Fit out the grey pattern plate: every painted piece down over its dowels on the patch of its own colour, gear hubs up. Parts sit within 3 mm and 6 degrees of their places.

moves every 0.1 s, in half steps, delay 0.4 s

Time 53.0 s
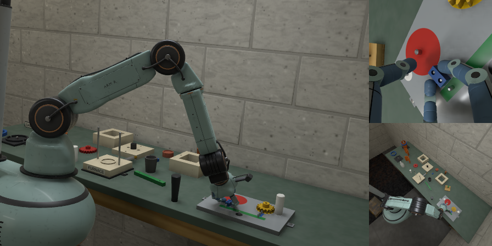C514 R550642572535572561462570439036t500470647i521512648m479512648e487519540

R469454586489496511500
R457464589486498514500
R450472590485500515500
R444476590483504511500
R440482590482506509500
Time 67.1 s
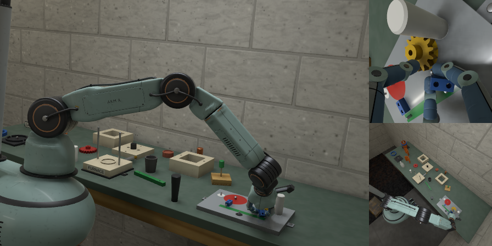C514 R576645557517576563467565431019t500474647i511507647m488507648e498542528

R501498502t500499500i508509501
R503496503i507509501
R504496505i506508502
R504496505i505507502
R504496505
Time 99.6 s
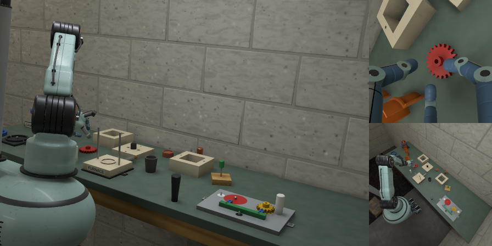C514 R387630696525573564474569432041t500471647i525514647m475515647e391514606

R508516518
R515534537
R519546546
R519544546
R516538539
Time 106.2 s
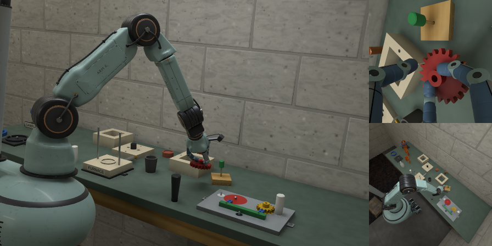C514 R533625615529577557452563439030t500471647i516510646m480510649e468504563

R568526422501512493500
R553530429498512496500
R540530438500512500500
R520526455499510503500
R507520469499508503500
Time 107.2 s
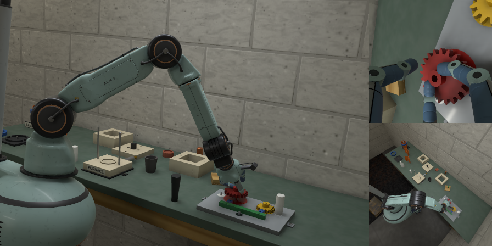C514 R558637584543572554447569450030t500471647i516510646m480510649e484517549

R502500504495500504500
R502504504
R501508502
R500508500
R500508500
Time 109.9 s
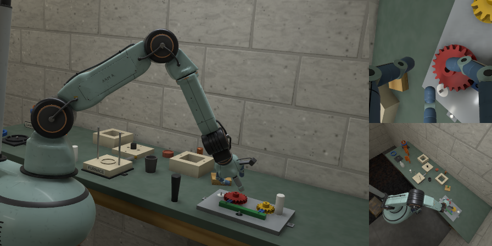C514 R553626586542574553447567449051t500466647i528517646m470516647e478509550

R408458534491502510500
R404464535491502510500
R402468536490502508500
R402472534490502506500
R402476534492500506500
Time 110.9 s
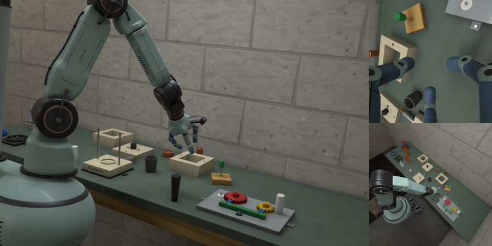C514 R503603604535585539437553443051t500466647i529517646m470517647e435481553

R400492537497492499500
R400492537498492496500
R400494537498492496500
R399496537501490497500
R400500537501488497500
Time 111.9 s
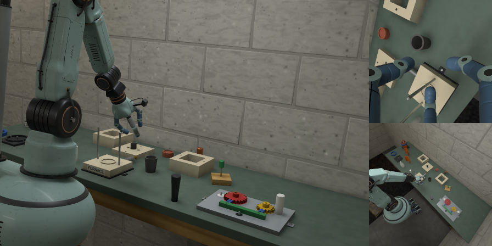C514 R451599623536584541449555433051t500466647i529517646m470517647e415476546

R404510540510486498500
R402512540511484500500
R402516540513486499500
R404520540513486499500
R406524541512488502500
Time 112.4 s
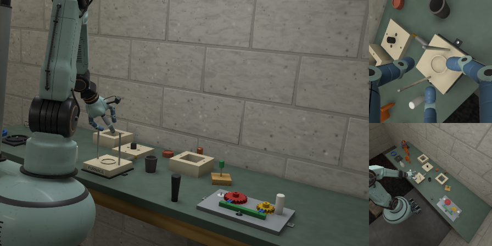C514 R424600634534579551461562432051t500466647i529517646m470517647e412477554

R409528542512488502500
R411538541512490502500
R415546541508490503500
R425558544503492501500
R442566539497494499500
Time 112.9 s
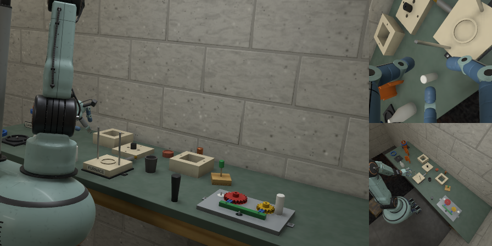C514 R398606645528572563469569435051t500466647i529517646m470517647e401483570

R465564530495496498500
R484550519495498498500
R497528510
R501510502
hold
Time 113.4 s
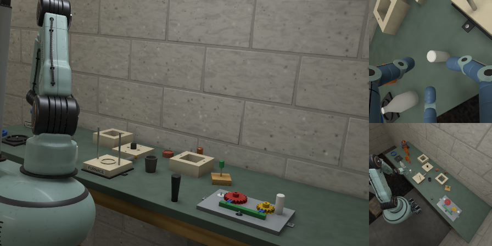C514 R380622655525571566473570434051t500466647i529517646m470517647e387496587

hold
R508518518
R513538538
R517550547
R517550547
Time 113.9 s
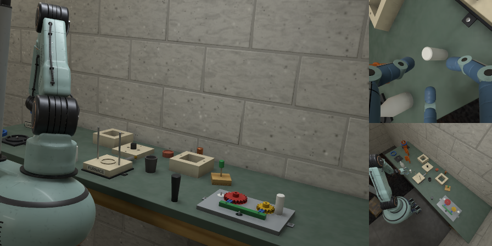C514 R380625656525572565474569433051t500466647i529517646m470517647e386499590

R516544539
R511532528
R508522518
R503514514
R502506506
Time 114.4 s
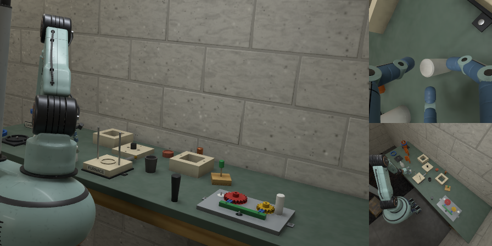C514 R384637667525572565474569433051t500466647i529517646m470517647e386510601

hold
R500500500
hold
Ri491495500m508496500
Ri489494500m511494500
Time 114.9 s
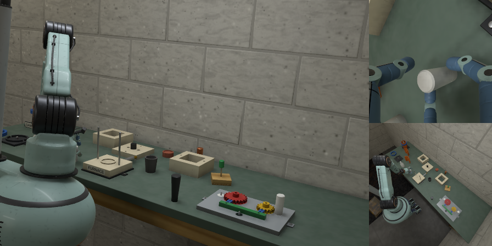C514 R385641670525572565474569433051t500466647i529517646m470517647e387513604

hold
hold
Ri497498500m504498499
Ri495498499m507497498
Ri493497499m509497498
Ri491497498m510497497
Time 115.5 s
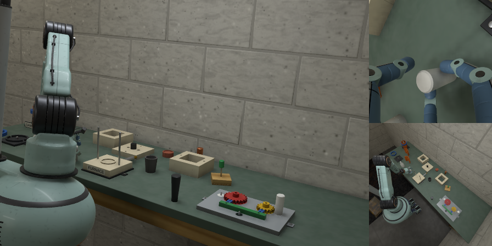C514 R385641670525572565474569433038t500466647i520511647m479511647e387513604

Ri490497496m511498496
Ri488498495m511498495
hold
hold
R500484500
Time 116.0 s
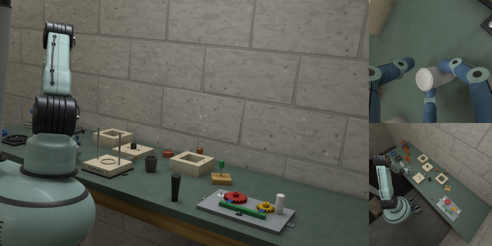C514 R385641670525572565474569433035t500467647i520510648m481510647e387513604

R500468500
R500458500
R500462500
R500474500
hold
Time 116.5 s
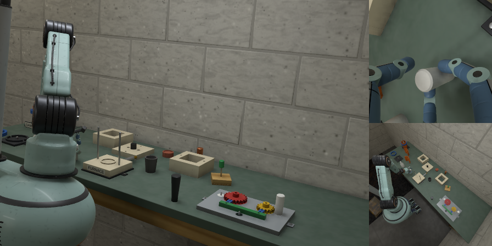C514 R385637670525572565474569433035t500467647i520509647m481509647e387510602

hold
hold
R507468506
R515434511
R527412508498504501500
R539406506498508501500
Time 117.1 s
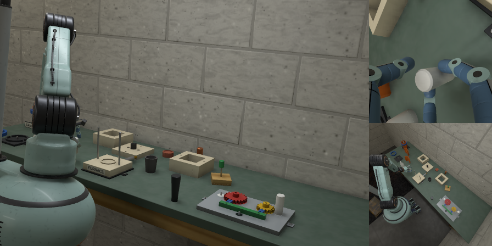C514 R385632670525572565474569433035t500467647i520509647m481509647e389506599

R550408501500512500500
R561416496499514498500
R573426487499516498500
R581438482500516500500
R587448475500518500500
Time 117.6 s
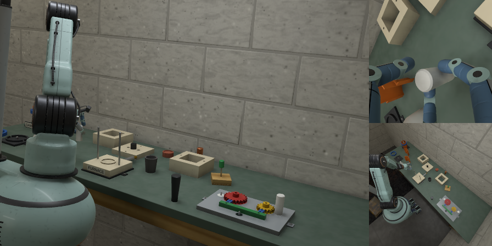C514 R392612672527573563471569433035t500467647i520509647m481509647e397493586

R590458472500518500500
R593468468499520498500
R597474467499520498500
R596480465499520498500
R597486462497522499500
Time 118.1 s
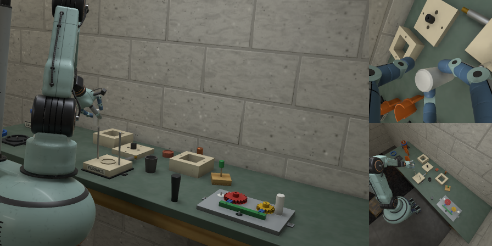C514 R415593667537573558460569439035t500467647i520509647m481509647e407484572

R597492462500522500500
R596496460500522500500
R597500458499522498500
R597504456499524498500
R595508457499524498500
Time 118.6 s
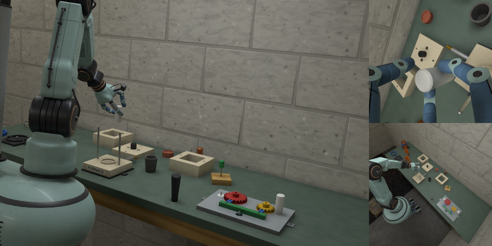C514 R442589657547573550449568447035t500467647i520509647m481509647e414480563

R595510457499524498500
R594514455498522501500
R594516455498522501500
R594518455499522498500
R590520456499522498500
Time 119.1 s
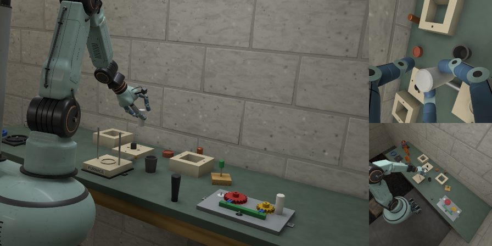C514 R466589646556573540441568458035t500467647i520509647m481509647e419480562

R589522455499522498500
R589524453499522498500
R588528451500520500500
R588532451500520500500
R586534452499518498500
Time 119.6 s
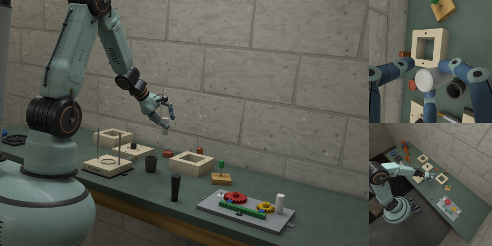C514 R492594633562574527433568470035t500467647i520509647m481509647e427483565

R584536452499518498500
R583540449499518498500
R582542447499516498500
R579546446500516500500
R575550445500514500500
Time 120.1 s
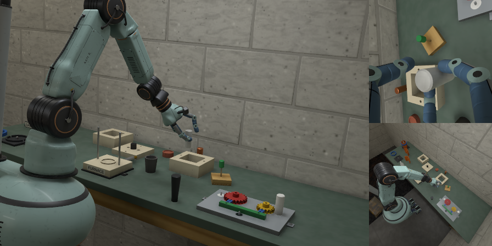C514 R518604618566574514428568484035t500467647i520509647m481509647e439489569

R569556446499510498500
R560560445499506498500
R544560449500504500500
R527556456
R511544469
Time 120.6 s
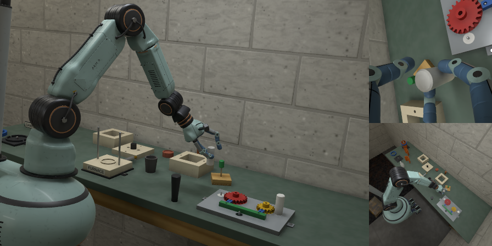C514 R538616604568574506427568493035t500467647i520509647m481509647e455499572

R501532480
R498518490
hold
hold
hold
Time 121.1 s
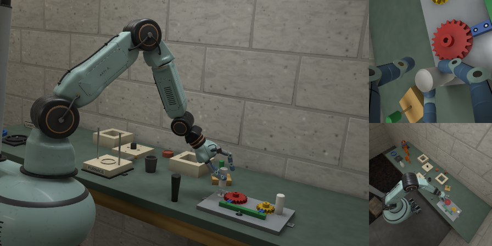C514 R546631593568573504427568494035t500467647i520509647m481509647e466507571

hold
R497504499
R497508497
R499512498
R500512500
R500510500
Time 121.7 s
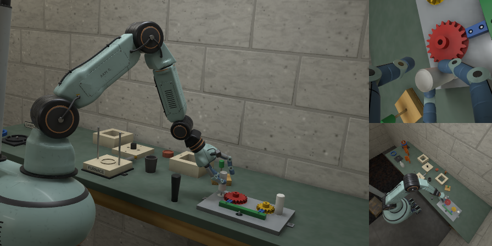C514 R545632592568573504427568494035t500467647i520509647m481509647e466508572

R500510500
R500510500
R500510500
R500512500
R500512500
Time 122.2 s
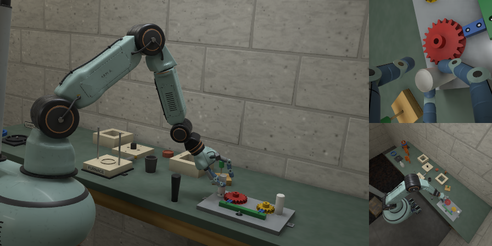C514 R545635592568573504427568494035t500467647i520509647m481509647e468510572

hold
hold
hold
R500500500i499501500m501501500
R502498499i500500501m501500500
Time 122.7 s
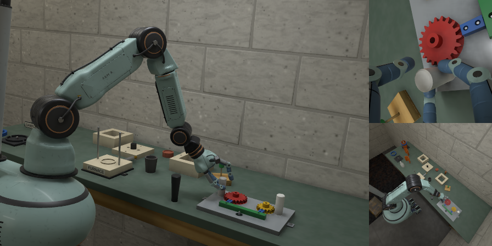C514 R545637592568573504427568494035t500467647i520509647m481509646e469512573

R502496499t500498500i502501500m498501500
R503496501t500495500i503502500m497502500
R503496501t500493500i510507499m489507500
R500492500t500498500i510508499m490507500
R497480499t500503500i507506499m493506500
R494464500i502503500
R488442498i500501500m500501500
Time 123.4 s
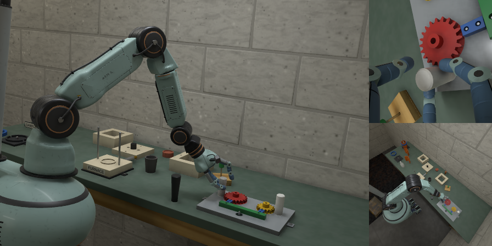C514 R546637592568573504427568494041t500463647i523510648m478510647e469511573

R477426497500502500500
R452430494501506502500
R429448490501510502500
R415466487501514502500
R408480486502516504500
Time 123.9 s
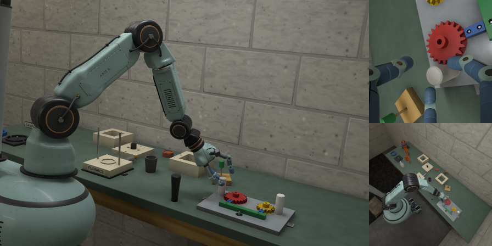C514 R544627592568573504427568494054t500465647i531518647m470517647e461502569

R405490485500516504500
R405494485500516504500
R403500484500516504500
R405506485500516504500
R407512484500514504500
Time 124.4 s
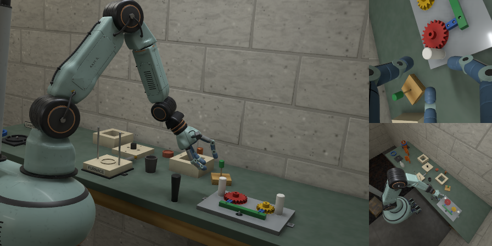C514 R521615588566575497425567504054t500465647i530518647m470517647e446490567

R413516484500512504500
R436522487
R464526491
R484518493500502500500
R495506498
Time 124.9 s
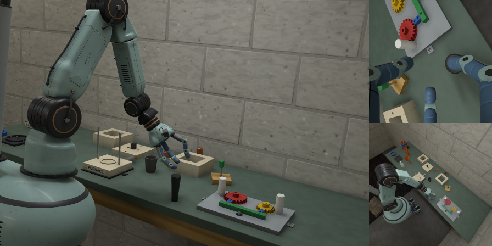C514 R497616584564576489425564513054t500465647i530518647m470517647e435486567

hold
hold
R516520498
R533540495
R543552493
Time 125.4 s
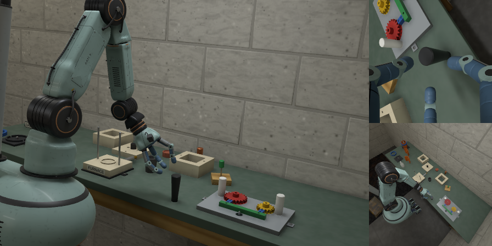C514 R490620583563577487425564515054t500465647i530518647m470517647e435488570

R543550493501498502500
R534540493
R526530494
R516520498
R511514500
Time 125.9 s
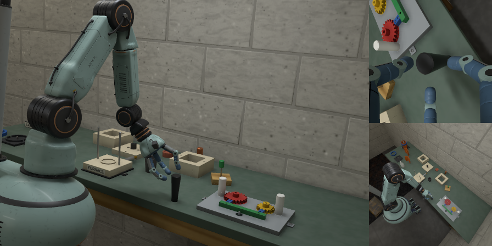C514 R497628581563577487425564515054t500465647i530518647m470517647e445495576

R506508500
R502502499
hold
hold
Ri491495500m509495500
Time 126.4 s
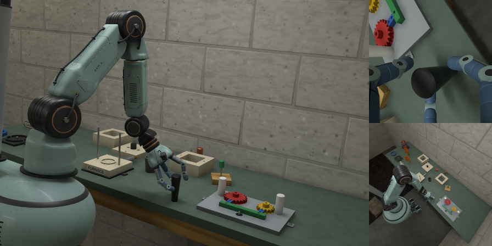C514 R502635580562577488424563515054t500465647i530518647m470517647e451500578

Ri489494500m510494500
hold
hold
Ri497498499m504499499
Ri495497498m506498498
Ri493497498m508498498
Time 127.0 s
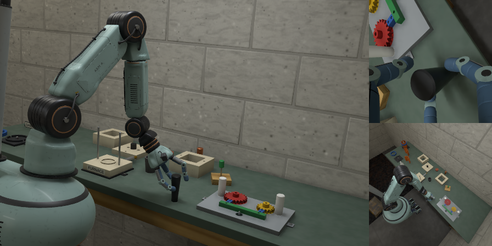C514 R502635580562577488424564515043t500465647i523513647m477513647e451500578

Ri491497497m510498497
Ri490498497m510498497
Ri489499497m511498496
hold
hold
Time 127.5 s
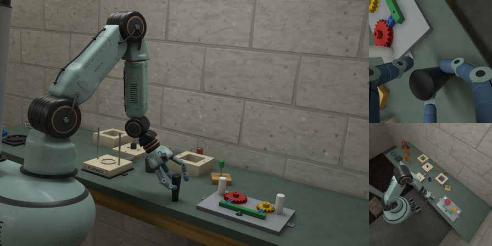C514 R502635580562577488424564515039t500465647i521511647m479511647e451500578

R500484500
R500468500
R500458500
R500460500
R500476500
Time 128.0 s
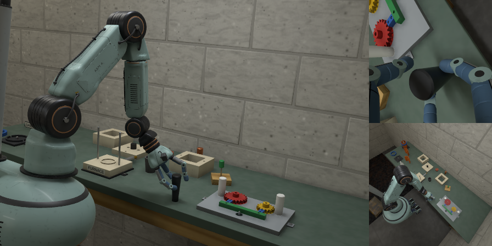C514 R502634580562577488424563515039t500465647i521511647m480511647e450499578

hold
hold
hold
R527492487
R554484473
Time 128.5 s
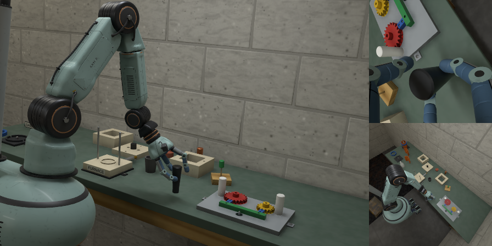C514 R502626580562577488424563515039t500465647i521511647m480511647e445493573

R575482463
R588484457
R592486456
R592490456
R592494456500500500500
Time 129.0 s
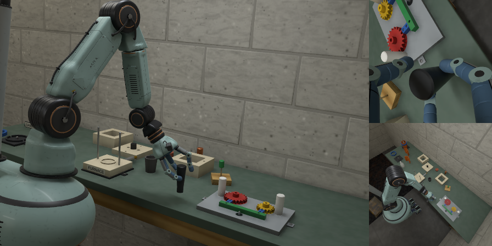C514 R512624576562577488424563515039t500465647i521511647m480511647e449492568

R592496456
R592500456500500500500
R590504456
R577508462
R561512470500502500500
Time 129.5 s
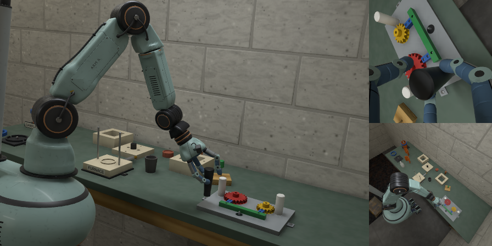C514 R538622563561578488424563515039t500465647i521511647m480511647e459495559

R542516481
R524518490
R511512495
hold
hold
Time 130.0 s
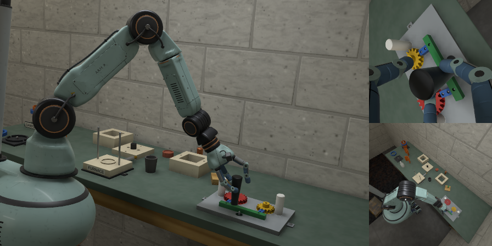C514 R557625554561578488423562516039t500465647i521511647m480511647e470502554

hold
hold
R499504503
R499508503498498501500
R499510503
